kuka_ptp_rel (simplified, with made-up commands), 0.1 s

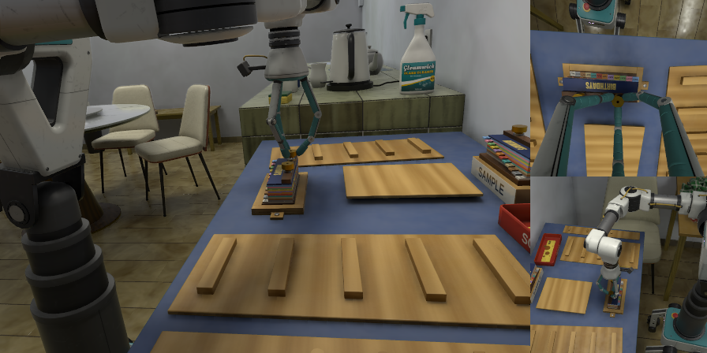R joints 98 -2 -86 83 -90 94 -165, 446 198 880, 0 0 -100, 35 94 0, 18, tips 0 -17 199, 13 7 199, -14 6 198. Torso joints 254. Camera 606 -539 1084, -27 91 -32, 96 26 -8

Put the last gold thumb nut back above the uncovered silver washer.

PTP_REL {A1 0.11, A2 -0.07, A3 -0.10, A4 0.10, A5 -0.03, A6 0.09, A7 11.48}
GRIP(3.1)
